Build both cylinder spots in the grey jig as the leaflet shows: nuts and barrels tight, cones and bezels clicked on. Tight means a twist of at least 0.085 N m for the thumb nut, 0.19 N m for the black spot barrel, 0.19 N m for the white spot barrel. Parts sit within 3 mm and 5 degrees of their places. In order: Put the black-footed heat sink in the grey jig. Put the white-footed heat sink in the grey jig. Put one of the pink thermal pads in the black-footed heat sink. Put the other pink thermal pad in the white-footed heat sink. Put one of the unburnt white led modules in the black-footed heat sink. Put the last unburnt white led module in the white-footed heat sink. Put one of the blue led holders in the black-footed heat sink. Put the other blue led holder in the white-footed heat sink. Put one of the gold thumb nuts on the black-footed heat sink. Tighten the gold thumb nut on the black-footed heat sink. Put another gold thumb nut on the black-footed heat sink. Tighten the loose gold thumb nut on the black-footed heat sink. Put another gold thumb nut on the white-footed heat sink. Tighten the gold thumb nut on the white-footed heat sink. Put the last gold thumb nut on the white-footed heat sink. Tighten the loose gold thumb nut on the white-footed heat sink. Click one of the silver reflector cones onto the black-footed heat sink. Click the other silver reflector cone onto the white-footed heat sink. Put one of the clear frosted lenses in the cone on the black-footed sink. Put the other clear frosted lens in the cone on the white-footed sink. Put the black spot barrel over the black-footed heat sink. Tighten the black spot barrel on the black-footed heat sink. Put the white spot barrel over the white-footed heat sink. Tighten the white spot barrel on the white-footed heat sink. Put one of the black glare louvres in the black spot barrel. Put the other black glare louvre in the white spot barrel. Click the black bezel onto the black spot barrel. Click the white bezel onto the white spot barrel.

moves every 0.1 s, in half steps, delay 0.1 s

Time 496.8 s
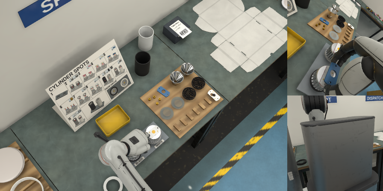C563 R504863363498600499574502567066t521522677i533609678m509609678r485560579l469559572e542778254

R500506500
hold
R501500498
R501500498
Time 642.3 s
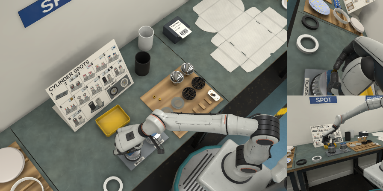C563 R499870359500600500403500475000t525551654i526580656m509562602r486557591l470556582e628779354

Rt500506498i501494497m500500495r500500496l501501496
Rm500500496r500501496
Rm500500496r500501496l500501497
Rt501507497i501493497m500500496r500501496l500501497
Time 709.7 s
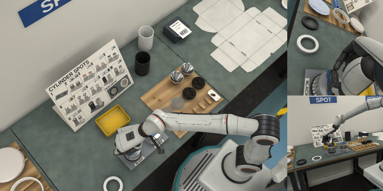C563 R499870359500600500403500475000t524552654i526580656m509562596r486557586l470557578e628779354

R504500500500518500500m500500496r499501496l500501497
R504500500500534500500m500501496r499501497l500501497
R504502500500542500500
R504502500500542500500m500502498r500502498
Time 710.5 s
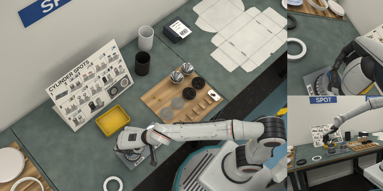C563 R499870359500600499402500521000t525553654i527580657m509564589r486560580l469559573e633778352

R503502499503550499500
R503502499503558499500
R503502499503562499500
R503502499501572498500
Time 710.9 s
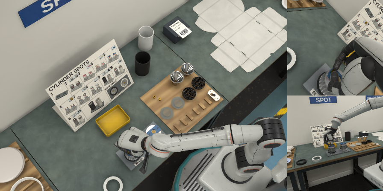C563 R500870359499600499417500556000t525553654i527580657m509564589r485561580l469559573e630778351

R504500497501584498500
R502500496501588498500
R500500496501588498500
R500500496502588496500
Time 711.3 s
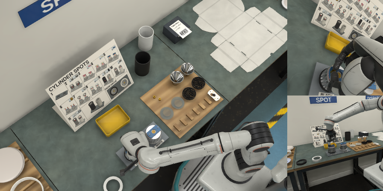C563 R500870359499600499464500593000t525553654i527580657m509564589r485561580l469559573e617781347

R501500498502588496500
R499500497501588498500
R499500497499584497500
R499502497499556497500
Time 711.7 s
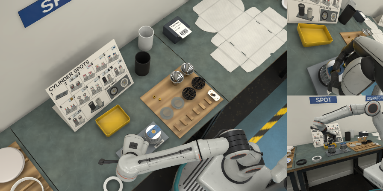C563 R501870358498600500529500596000t524553655i527580657m509564589r485561580l469559573e597790343

Rt502511494i501488493
R502502501499504497500t501504498i500495498
R502500501t500499500i500501500
Rt500499500
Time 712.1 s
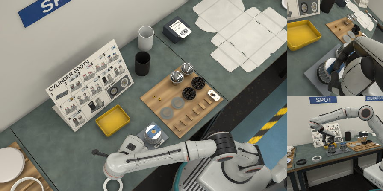C563 R500870357500600500552500585000t524552654i527579657m509564589r485561580l469559573e589795343

Rt500498500i500502500
Rt500497500i500502500
Rt501494500i500506500m500499502r500499501l500499501
Rt501496500i499507500m500499507r501496504l500499502
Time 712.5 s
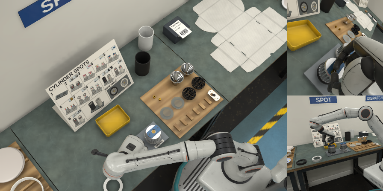C563 R500870357500600500552500585002t524550654i527582657m509564589r485561580l469559573e589796343

Rt500498500i498504499m500499508r500497509l501497507
Ri499501500m500500509r500500507l501499505
Ri499499500m500500508r500500504l501499503
Rm500500503r500500503l500500502
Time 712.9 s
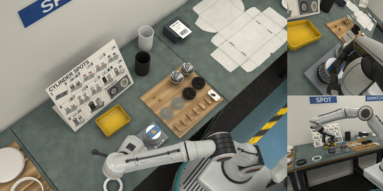C563 R500870357500600500552500585008t524546654i525588656m509563598r486558587l469556579e589796343

Rm500500503r500500503l500500502
Rr500500503l500500502
Rr500500503l501500502
R502498501500498500500m500499502l501500502
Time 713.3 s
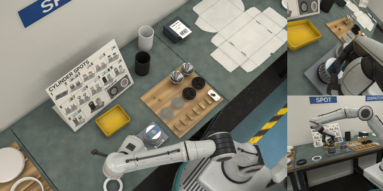C563 R500870357500600500552500585008t524546654i525587657m509562603r486558591l469556581e589796343

R502494501500486500500r500500502l501500502
R504492502497470501500l500499502
R504492502497448501500
R503494504499430502500
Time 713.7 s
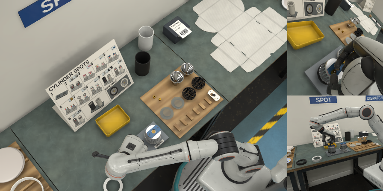C563 R500870358500600499542501591007t524546654i525587657m509561605r486558594l470556584e592793343

R503496504501422503500
R504496502501422503500
R502496501499420502500
R501496503498422504500
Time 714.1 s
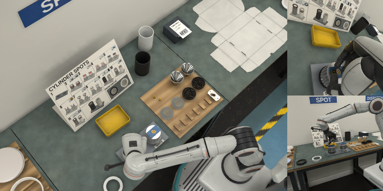C563 R500869359501600500487501599007t524546654i525587657m509561605r486558594l469555584e609784345

R503496504498422504500
R503496504498422504500
R501496503498428504500
R501498503498432504500
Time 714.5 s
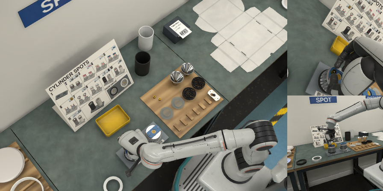C563 R500869359502600500433502574007t524546654i525587657m509561605r486558594l469555584e625779350

R501496503498438504500
R501496503498448504500
R501496503498454504500
R501498503498456504500
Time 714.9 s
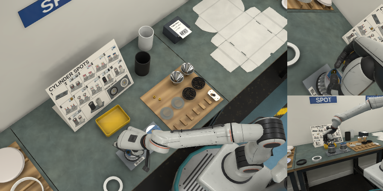C563 R500869359502600500406502535007t524546654i525587657m509561605r486558594l469555584e632778352

R500496504498456504500
R500498504497456501500
R499498502497458501500
R499500502497460501500
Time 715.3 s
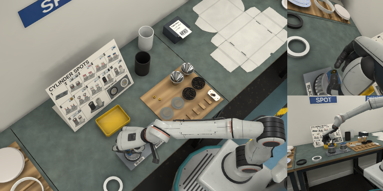C563 R499869359501600500400501501007t524546654i525587657m509561605r486558594l469555584e631778353

R500504500499466502500
R500504500499476502500
R502502501
hold
